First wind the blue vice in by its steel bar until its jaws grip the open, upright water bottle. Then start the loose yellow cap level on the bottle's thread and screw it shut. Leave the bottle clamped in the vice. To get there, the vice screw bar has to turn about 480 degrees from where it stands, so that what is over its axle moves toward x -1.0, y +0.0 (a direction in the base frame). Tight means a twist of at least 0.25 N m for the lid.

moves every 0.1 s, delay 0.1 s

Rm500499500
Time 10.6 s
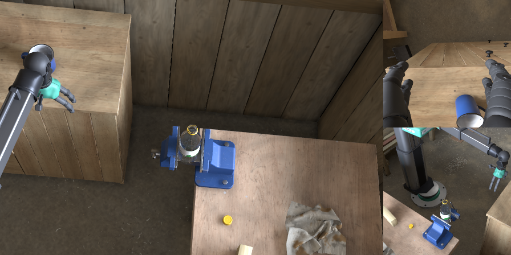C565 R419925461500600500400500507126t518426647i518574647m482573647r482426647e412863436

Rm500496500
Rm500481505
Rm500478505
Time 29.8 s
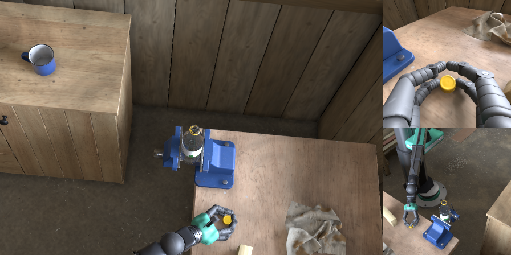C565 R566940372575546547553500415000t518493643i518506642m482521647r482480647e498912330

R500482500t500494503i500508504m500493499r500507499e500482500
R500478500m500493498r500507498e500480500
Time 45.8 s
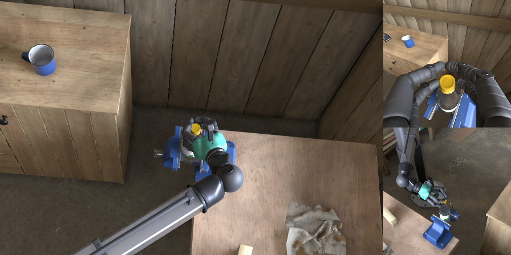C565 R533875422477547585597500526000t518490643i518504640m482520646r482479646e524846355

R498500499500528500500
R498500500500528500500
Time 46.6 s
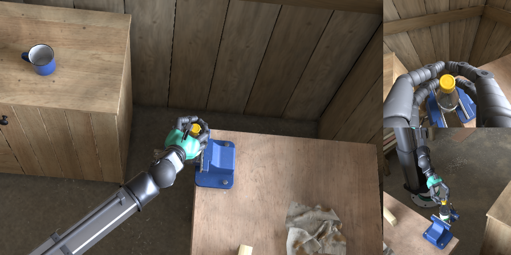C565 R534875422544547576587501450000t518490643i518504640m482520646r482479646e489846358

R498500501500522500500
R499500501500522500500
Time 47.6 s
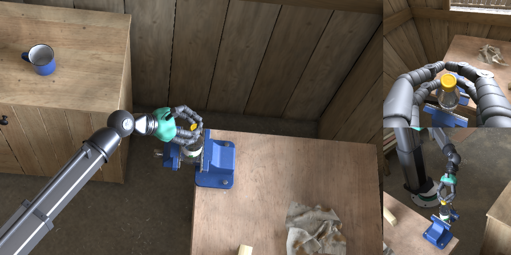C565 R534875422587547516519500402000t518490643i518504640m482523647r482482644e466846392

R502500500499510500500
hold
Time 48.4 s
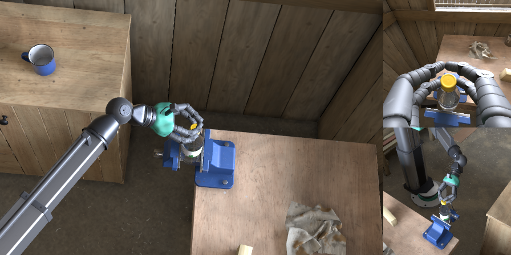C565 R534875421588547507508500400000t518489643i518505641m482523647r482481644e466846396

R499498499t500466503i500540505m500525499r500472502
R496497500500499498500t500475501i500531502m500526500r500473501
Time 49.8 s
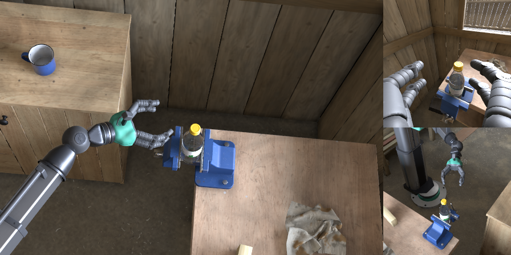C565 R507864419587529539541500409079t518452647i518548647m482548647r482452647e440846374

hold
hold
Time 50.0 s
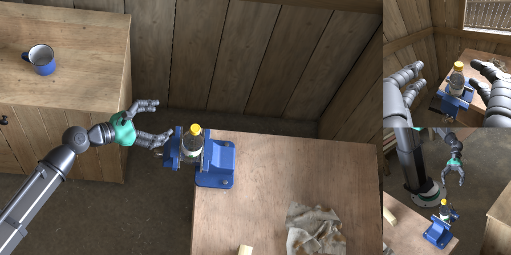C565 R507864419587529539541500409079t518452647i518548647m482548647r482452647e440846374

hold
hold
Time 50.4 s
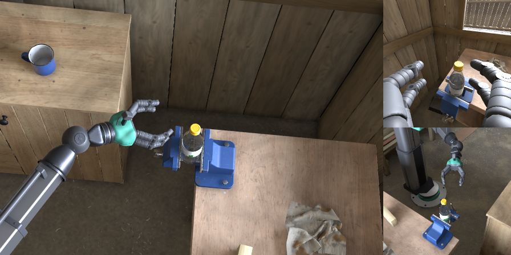C565 R507864419587529539541500409079t518452647i518548647m482548647r482452647e440846374

hold
hold
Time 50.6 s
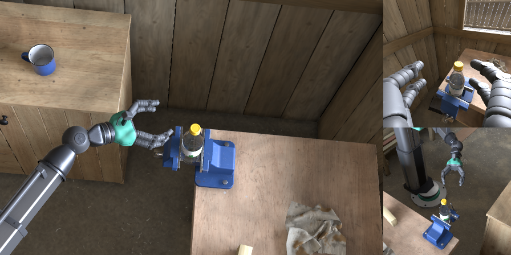C565 R507864419587529539541500409079t518452647i518548647m482548647r482452647e440846374

done
